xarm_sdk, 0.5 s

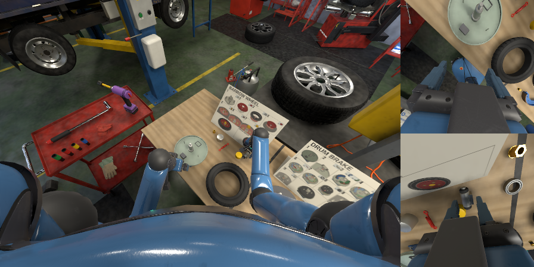R 493 -290 45, -1 0 -100, -75 -66 0, 43. L 333 123 220, 25 -9 -96, -19 -98 5, 94. Base. Camera 99 2 892, 53 2 -85, 3 -100 0
right.set_servo_cartesian([492.6, -290.0, 45.2, 179.8, 0.3, -48.7])
right.set_gripper_position(385)
left.set_servo_cartesian([333.5, 123.2, 219.8, 177.3, -15.0, -10.3])
left.set_gripper_position(850)
base.move(0.0, 0.0, 0.0)

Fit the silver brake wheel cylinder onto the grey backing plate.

right.set_servo_cartesian([492.8, -290.0, 18.0, 180.2, 0.0, -48.6])
left.set_servo_cartesian([333.5, 123.1, 219.8, 177.3, -15.0, -10.3])
base.move(0.0, -0.1, 0.0)
